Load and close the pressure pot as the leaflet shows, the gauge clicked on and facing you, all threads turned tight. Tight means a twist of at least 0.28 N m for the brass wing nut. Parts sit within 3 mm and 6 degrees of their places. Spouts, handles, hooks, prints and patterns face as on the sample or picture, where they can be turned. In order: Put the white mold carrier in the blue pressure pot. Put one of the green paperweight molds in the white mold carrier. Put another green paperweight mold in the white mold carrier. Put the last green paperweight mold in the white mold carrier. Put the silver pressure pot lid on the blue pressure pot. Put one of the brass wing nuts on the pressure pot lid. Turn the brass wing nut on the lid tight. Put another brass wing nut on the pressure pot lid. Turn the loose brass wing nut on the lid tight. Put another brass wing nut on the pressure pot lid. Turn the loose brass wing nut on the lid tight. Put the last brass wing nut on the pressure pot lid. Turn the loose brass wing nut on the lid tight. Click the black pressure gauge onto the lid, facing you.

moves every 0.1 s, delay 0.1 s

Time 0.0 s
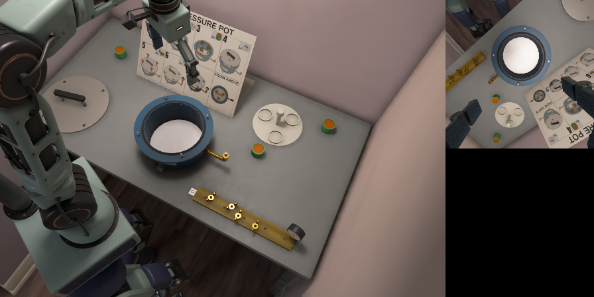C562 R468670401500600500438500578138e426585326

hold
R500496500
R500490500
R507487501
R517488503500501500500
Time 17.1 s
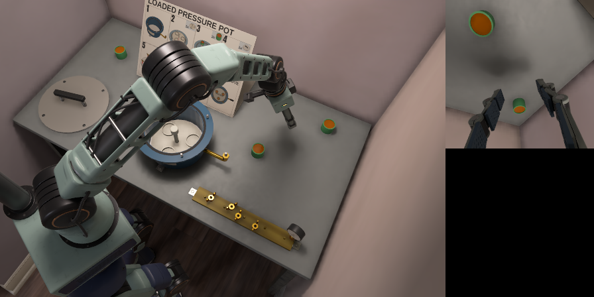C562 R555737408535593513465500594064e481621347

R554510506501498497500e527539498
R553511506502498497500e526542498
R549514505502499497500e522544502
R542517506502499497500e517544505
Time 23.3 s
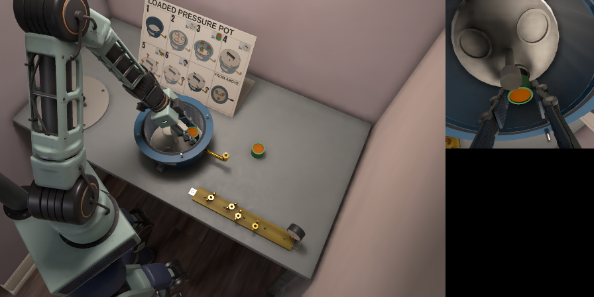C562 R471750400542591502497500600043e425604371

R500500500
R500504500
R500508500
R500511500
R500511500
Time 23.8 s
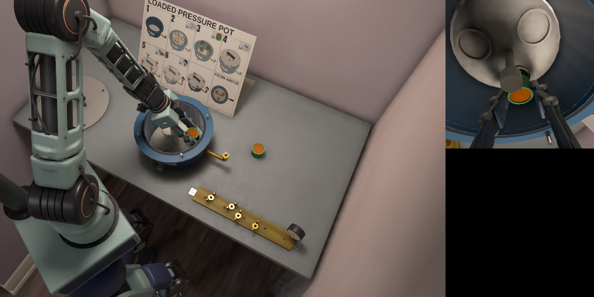C562 R471752400542591502496500600043e424607374

R500510500
R499509500
R500506500
hold
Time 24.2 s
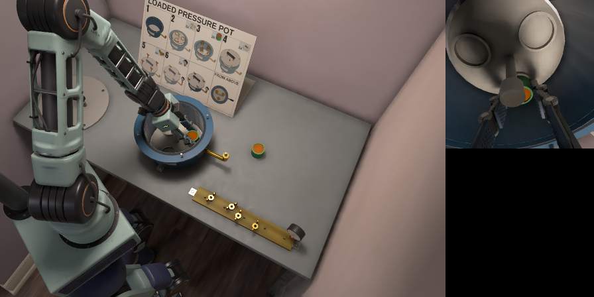C562 R472756400542591502496500600043e422610378

hold
R499502500500500500511
hold
hold
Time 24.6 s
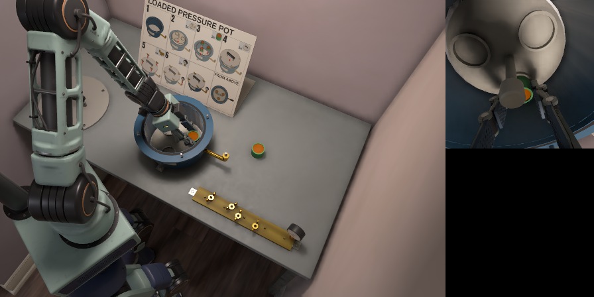C562 R471756400543590502496500600047e422610378

hold
hold
hold
R500493500
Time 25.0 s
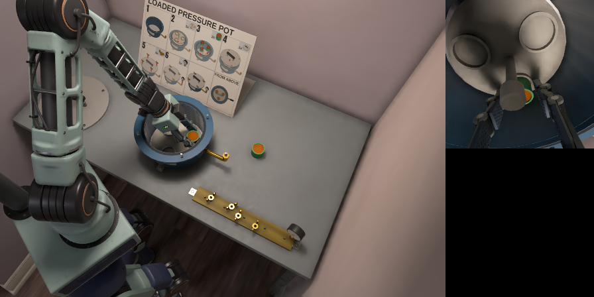C562 R471757400543591502496500600054e422610378

R500484500
R500471500
R501460500
R501452499
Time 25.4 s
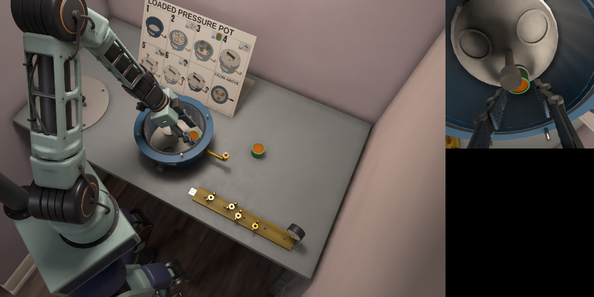C562 R471745400543590502496500600054e426601367

R503449499499500501500
R514453498499497504500
R528463496499494507500
R541483493499492509500
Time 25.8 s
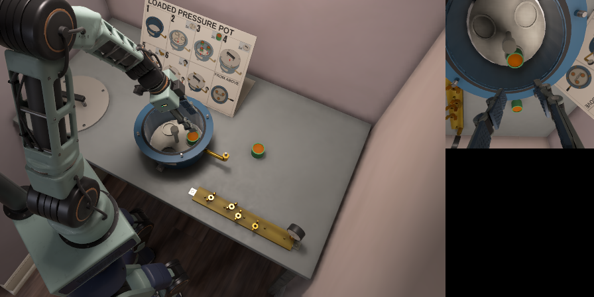C562 R477725399538593503492500600054e430591347

R548503492499492510510
R553513491499492510500
R553515491499491510500
R551515491498491509500
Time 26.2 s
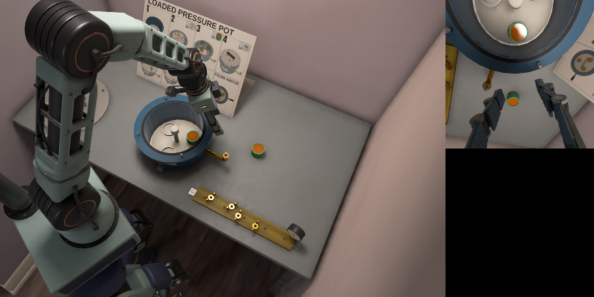C562 R499729396522597505481500598064e448595344

R551515490498491509500e554524490
R550516491498492509500e553528489
R549518490498492509500
R539525493498492508500
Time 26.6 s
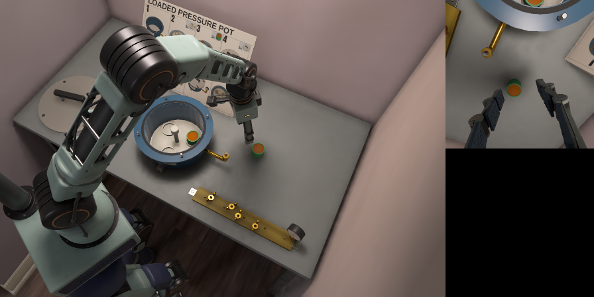C562 R520736392507600502469500595064e471608341

R528530495498493507500
R515527497498496504500
R505519499499498501500
R500508500
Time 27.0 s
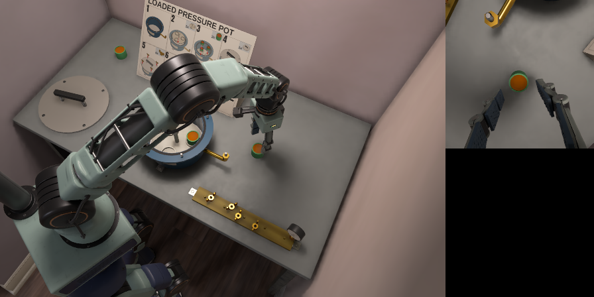C562 R528747390499600500462500592064e482619342

hold
R500500500
hold
R500501500
R500507499
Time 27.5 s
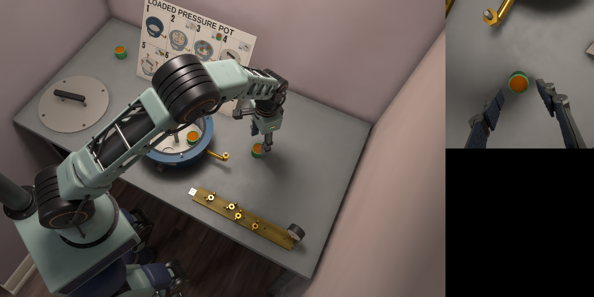C562 R528747390500600500462500592064e482620342

R500515499
R499522499
R500524499
R500521499
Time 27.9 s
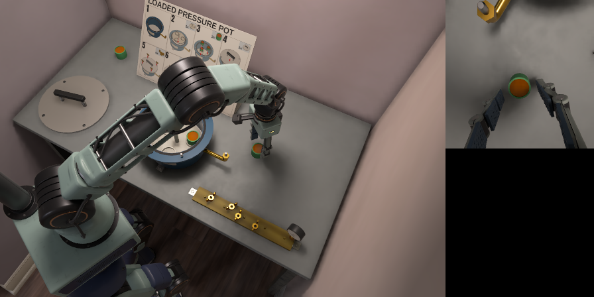C562 R528756390500600500462500592064e485624344

R500515500
hold
R500502500
hold
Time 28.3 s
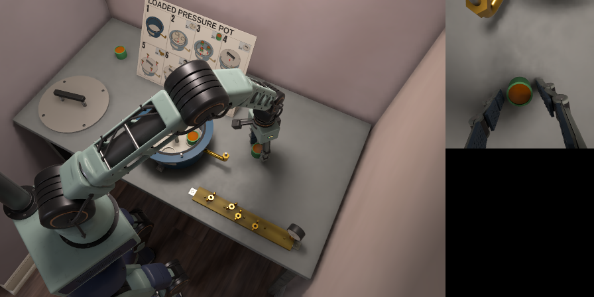C562 R528760390500600500462500592064e486626345

R500500500500500500477
hold
hold
hold
hold
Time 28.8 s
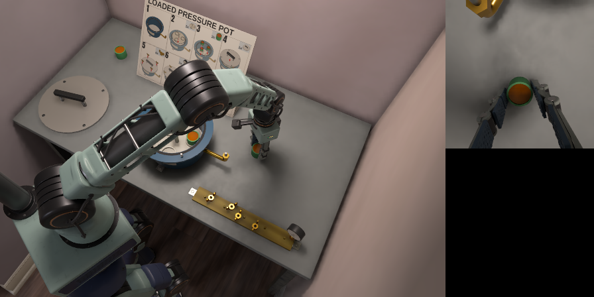C562 R528760390500600500462500592043e486626345

hold
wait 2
R500494500
R500486500
R500472500
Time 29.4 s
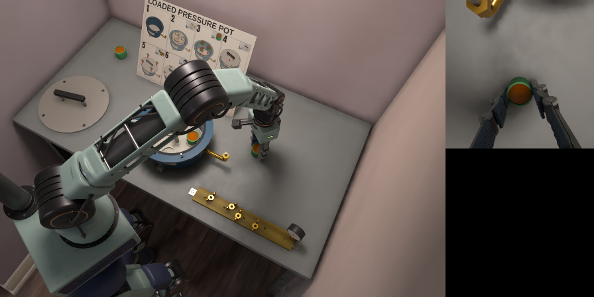C562 R528758390500600500462500592042e485625345

R499461500500499500500
R492454500500496500500
R483454500500493500500e480471485
R470462499500491501500
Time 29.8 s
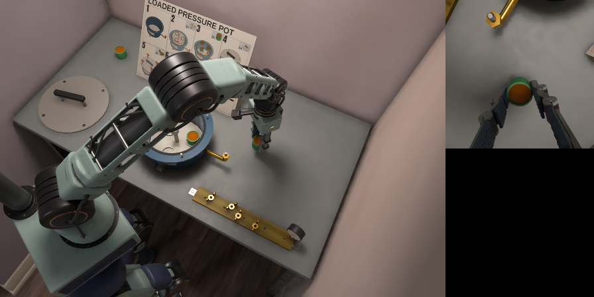C562 R526741390501600500458500591042e477613340

R459472498499489501500
R452483499499489500500
R449489500500489500500
R448492499500489501500
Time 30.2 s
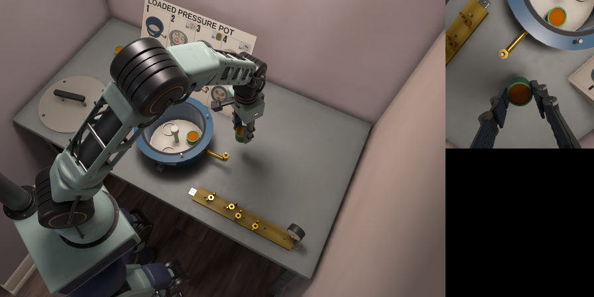C562 R508730389501600500445501583042e465601336

R448492499500489501500
R448492499499489501500
R447492498499489501500
R448493499500488501500
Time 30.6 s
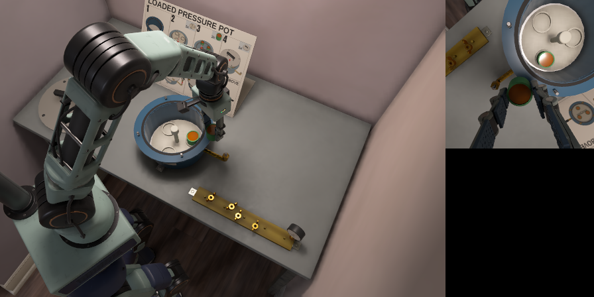C562 R485727388501600500432501573042e452594334

R448495498500488501500
R448502499500489501500
R451512499499489501500
R462527499500489501500
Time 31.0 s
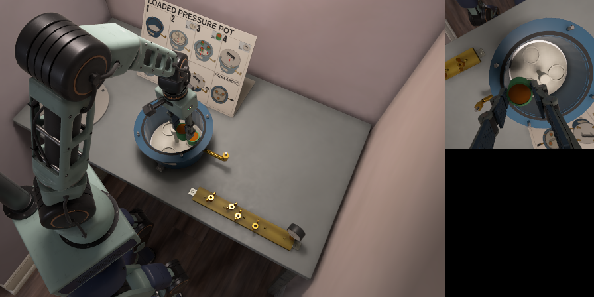C562 R462726388501600500420500560042e442590334

R473539500500490501500
R484544500500492501500e523519531
R492542500500494500500e521521533
R498531500e513516526
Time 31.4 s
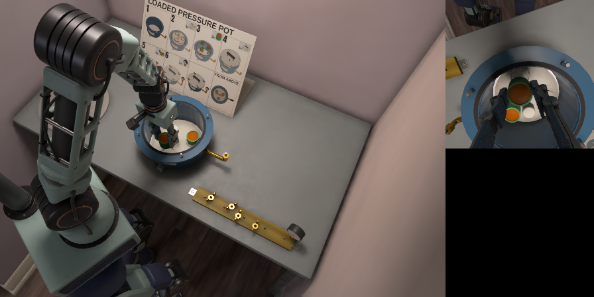C562 R452743387500600500412500548042e450597347

R500519500e506510517
R500508500e502505508
R500502500e500501502
hold
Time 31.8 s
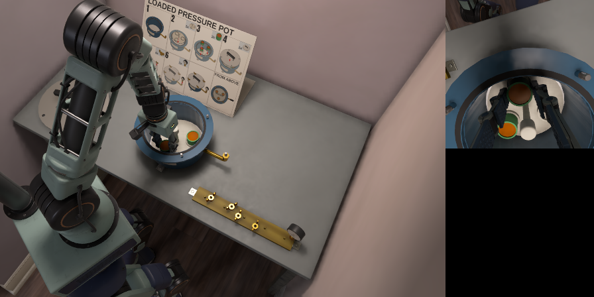C562 R452750388500600500412500547042e452600351

hold
R501503500
R501508499
R500511499
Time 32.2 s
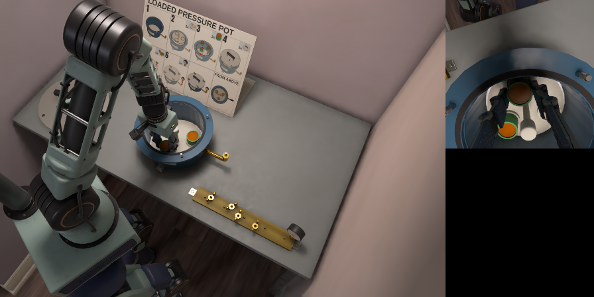C562 R452751387500600500412500547042e452601353

R500511500
R500511500
R500509500
R500505500
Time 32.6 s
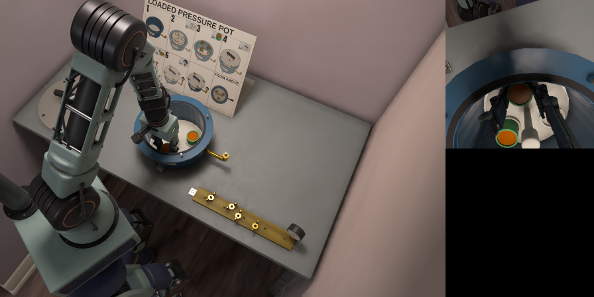C562 R452756387500600500412500547042e452604357

hold
hold
R500502500500500501512
hold
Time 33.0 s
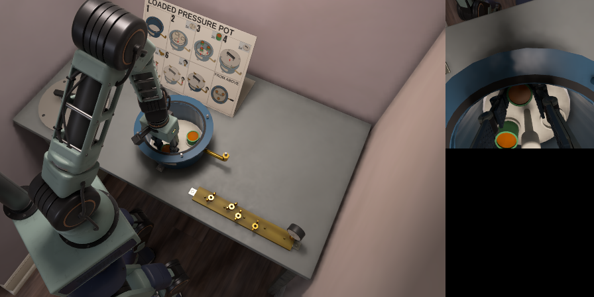C562 R452756387500600500412500547042e453604357

R500502500500500500500
R500500501
hold
hold
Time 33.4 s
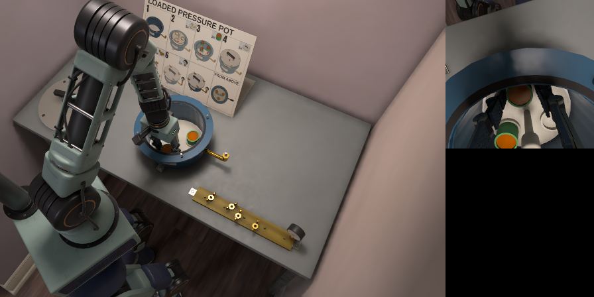C562 R452757387500600500412500547055e453604358

hold
R500493500
R500485500
R500472499
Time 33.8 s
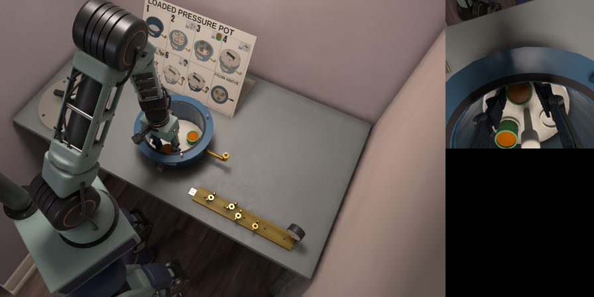C562 R452754387500600500412500547055e452602355

R500461501
R498453504500499500500
R494453511501498500500
R487463524501497499500
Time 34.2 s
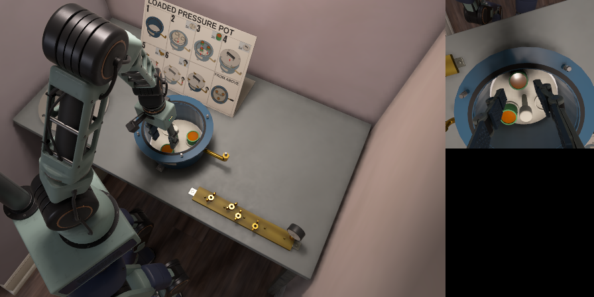C562 R451735389501600501411500546055e446593339

R480476537502497499500
R476490545502497500500
R475499548502497500500
R475504548503496499500
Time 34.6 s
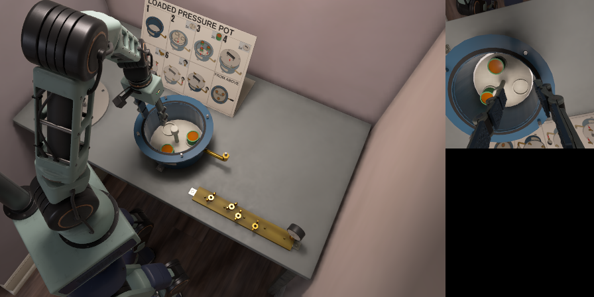C562 R442729407502600504409500542055e443594346

R474504549504496499500
R475503548503497499500
R476503547503497499509
R475503548504497499500e497518530
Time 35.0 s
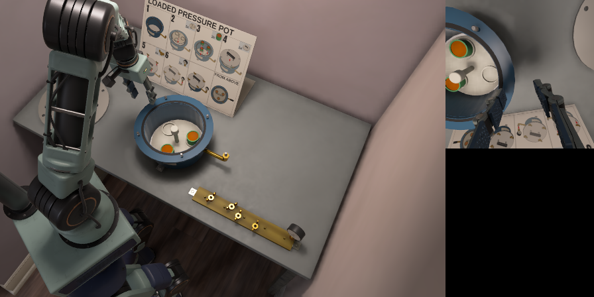C562 R431731428504600507407501537056e441600360

R475503547504497499500e496519530
R476503547503496499500
R475504548503496499500
R475504548504496500500
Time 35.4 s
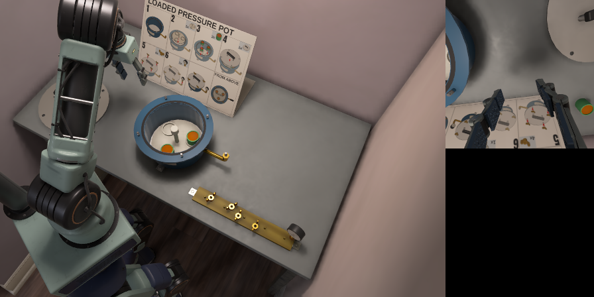C562 R420732448505599511405501532064e438610374

R475503547504497500500
R476502546504497499500
R476503547504497499500
R476503547504496499500
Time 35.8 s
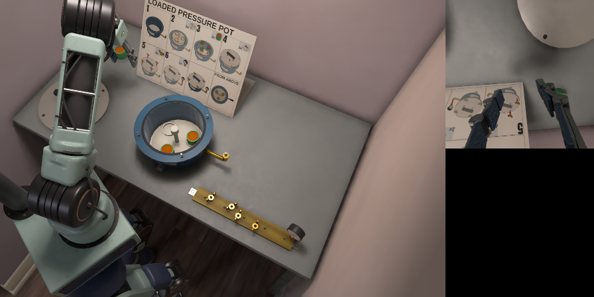C562 R409734469505599516404500528064e432621386

R476504548504496499500
R476507548504497500500
R478511546504497500500
R484521538504497499500
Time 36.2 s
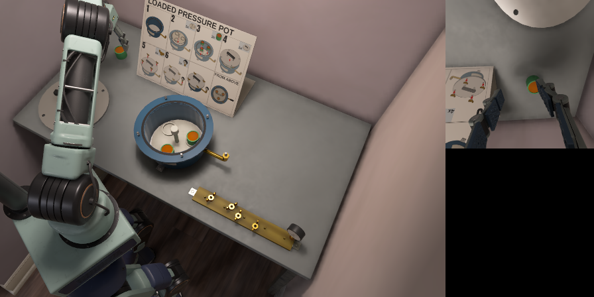C562 R399737489505598520403500523064e422637397

R490529529504497499500
R496526518
R501517509
R502508503
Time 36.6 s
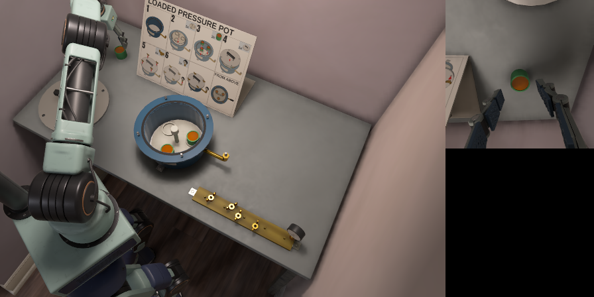C562 R396747497505597523402501520064e417650402

hold
hold
hold
R500507501
